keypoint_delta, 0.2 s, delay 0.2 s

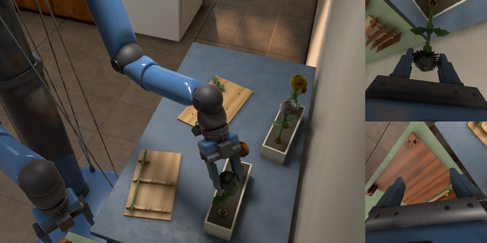R -278 838 388, 5 100 -5, 80 -1 61, 94. L 114 807 511, 25 81 -53, 90 0 43, 52. Base. Camera 1048, 0 75 66, 100 0 0

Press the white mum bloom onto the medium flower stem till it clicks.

R500500500 L501519501497500498505500502 B500500500
